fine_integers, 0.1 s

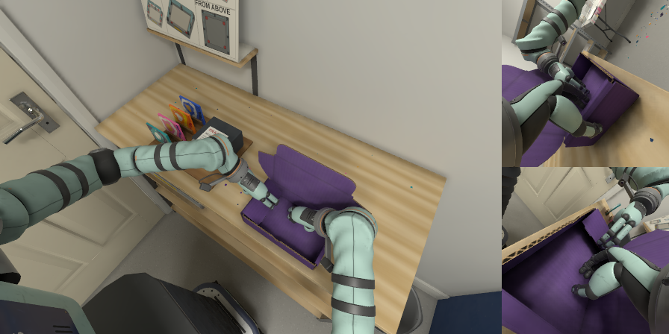R 506 -57 16, 16 4 -99, -9 100 2, 23, tips 12 21 105, 18 57 106, 4 57 105. L 480 54 45, 22 -11 -97, -11 98 -14, 43, tips 13 -11 104, 18 -68 105, 3 -64 105. Base. Camera 281 -133 646, 36 40 -84, 68 -73 -6
50603,-5743,1612,-1347,29778,470,2289,1223,2139,10482,1774,5721,10577,391,5654,10545,47986,5449,4454,-1887,29121,-1914,4299,1286,-1052,10434,1777,-6776,10512,297,-6446,10541,0,0,0

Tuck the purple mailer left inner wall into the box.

50635,-5834,352,-1288,29835,339,2567,1869,2156,10476,1775,6334,10694,394,5675,10553,48150,5613,4130,-1705,29297,-6,3187,1284,-1990,10334,1777,-6292,10462,344,-6222,10493,3,-8,-1
